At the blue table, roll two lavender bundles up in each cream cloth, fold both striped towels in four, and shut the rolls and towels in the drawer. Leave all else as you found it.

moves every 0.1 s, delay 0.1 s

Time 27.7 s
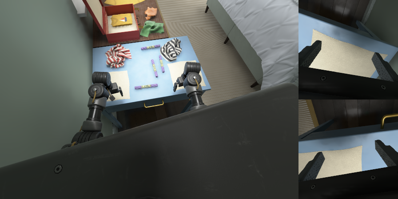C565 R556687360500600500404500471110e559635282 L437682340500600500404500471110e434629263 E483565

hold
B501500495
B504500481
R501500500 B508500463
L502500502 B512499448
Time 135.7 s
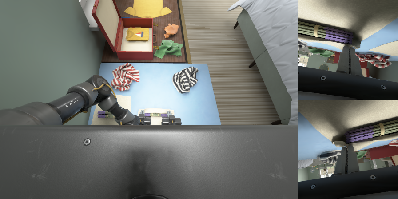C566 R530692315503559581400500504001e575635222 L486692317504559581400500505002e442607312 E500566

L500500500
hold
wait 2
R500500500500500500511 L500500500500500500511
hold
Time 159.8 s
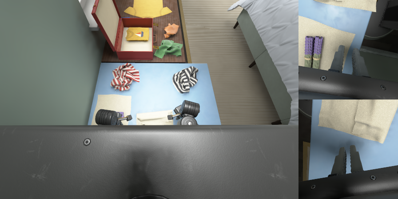C566 R545689299496600500459498591013e580636237 L455683289509600500499500400018e428634214 E500566

R511492484499518502504
R511492484499518502500
R511492485499518502503
R511492485499518502500
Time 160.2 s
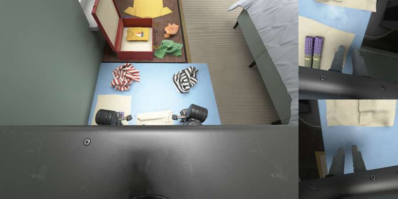C566 R549686294493600500481499598020e584635233 L455683289509600500499500400018e428634214 E500566

R511492486499517501500
R507495490499511501500
R503498496
R500500500500501500500
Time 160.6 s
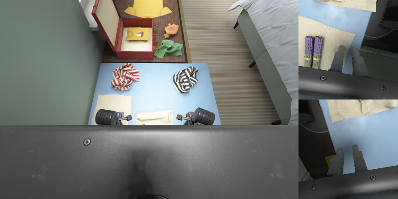C566 R552684289491600500500500600020e589633228 L455683289509600500499500400018e428634214 E500566

hold
hold
hold
R489506498500498498500 L517507496500498502500
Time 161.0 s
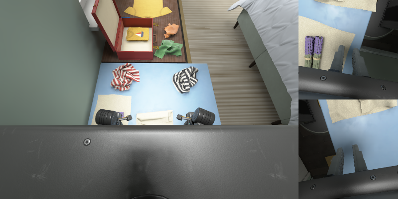C566 R552684289491600501501499600020e589633228 L455683289509600500499500400018e428634214 E500566

R478513496500496497500 L533513491500496503500
R471517495500495496500 L540517488499495504500
R471516496500495496500 L540517488499495503500
R472516496500495496500 L542517488500495503500
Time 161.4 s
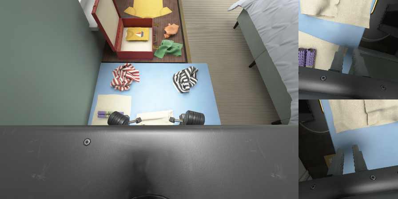C566 R544689288496600500495500600020e588634230 L467689285504600500505500400018e420635221 E500566

R475515496500495497500 L540516488500496503500
R484510497500497498500 L525510492500497502500
R493503499 L511504496
hold
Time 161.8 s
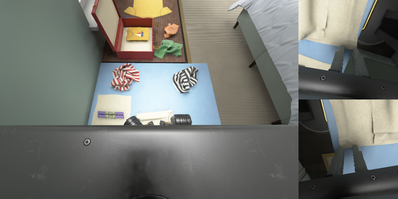C566 R535694286500600500490500600020e584635235 L479694281500600501510501400018e418637233 E500566

hold
hold
hold
hold
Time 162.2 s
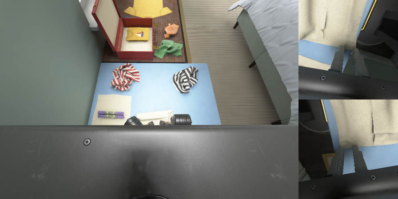C566 R535694286500600500490500600020e584635236 L480694281500600500510500400018e418637233 E500566

L501500500
hold
hold
hold
R498509498 L501508499500500500504
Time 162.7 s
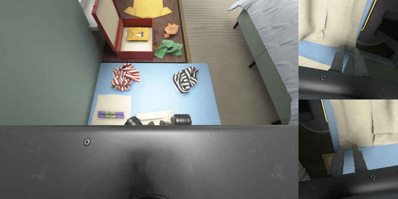C566 R535694286500600500490500600020e584635236 L480694281500600500510500400018e418637234 E500566

R497517496 L502516497
R497516496 L501516496
R499510498 L500510498
R501507500 L500507500
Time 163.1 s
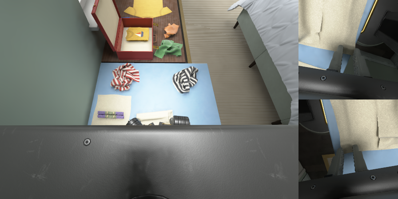C566 R534699285500600500490500600020e576636229 L481699280500600500510500400022e419637233 E500566

R501506501 L501506501
hold
R500502500500500500495 L500502500500500500494
R500502501 L500502501
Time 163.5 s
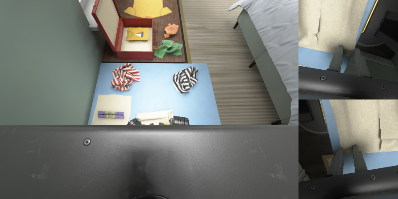C566 R534700286500600500490500600020e574636227 L481700281500600500510500400022e419637233 E500566

R500502502500500500492 L500502502500500500492
R500502503 L499502503500500500496
R500502503500500500497 L499502503500500500494
R500502503 L499502503
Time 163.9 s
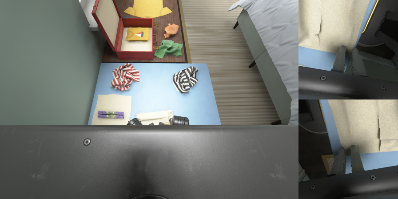C566 R534700286500600500490500599012e574636228 L481700281500600501510501400013e420637234 E500566

R500502503500500500497 L500502503500500501497
R500502504 L500502504
R500502503500500500497 L499502504500500500497
R500502503 L499502504
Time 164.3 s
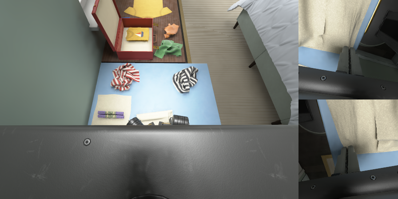C566 R534700287500600500490500599002e573636228 L481700282500600501509501400002e420637234 E500566

R500502503 L499502503
R500502503
hold
hold
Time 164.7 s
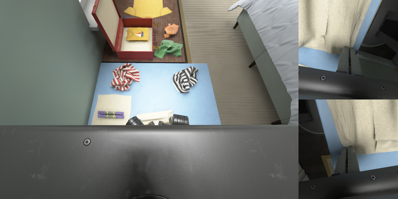C566 R534700288500600500490500600001e573636229 L480700283500600501510501400001e421637234 E500566

hold
hold
R500494504 L499494501
R500486506 L499486502
R500482507 L500482505
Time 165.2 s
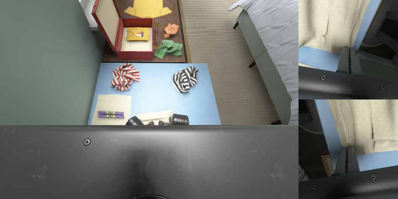C566 R534699289500600501490499600001e574636230 L480699283500600501510501400001e421637234 E500566

R500483507 L500483507
R499484507e517497525 L499484507
R499483508 L499484508
R499484511 L498484512
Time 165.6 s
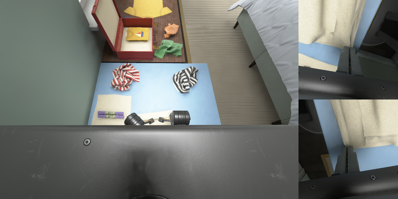C566 R534692291500600501490499599001e582636240 L480692286500600501510501400001e420637235 E500566

R498484515 L498484516
R498484517 L498484517
R498484518 L499485517
R498487520 L498488520
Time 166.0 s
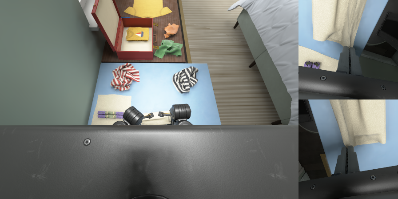C566 R533685297500600500490500600001e586635249 L479685292500600500510500400001e423637237 E500566

R497492521 L497492522
R497494522 L497494523
R497494523 L498495522
R498498522 L498498521
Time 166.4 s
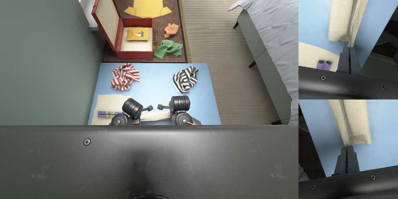C566 R532681306500600500490500600001e583635256 L478682301500600500510500400001e427638242 E500566

R498502520 L498502519
R498505518 L498504519
R498506518 L498505519
R499508516 L498507516
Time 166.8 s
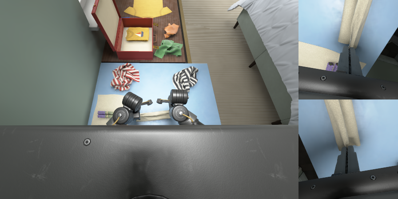C566 R531682314500600500490500600001e577635259 L478682309500600500510500400001e431638246 E500566

R499509514 L498510514
R499510512 L499511512
R499511512 L499511511
R498514511 L499514511
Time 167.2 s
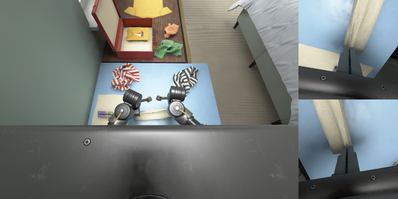C566 R531687321500600500490500600001e568636260 L477687315500600500510500400001e435638250 E500566

R499516510 L498516510
R499512506 L499512506
hold
L500500500
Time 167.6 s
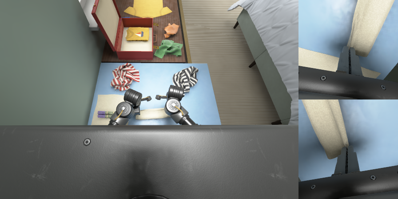C566 R530691323500600500490500600001e562636259 L477692317500600500510500400001e436637251 E500566

hold
hold
hold
R500502501 L500502502
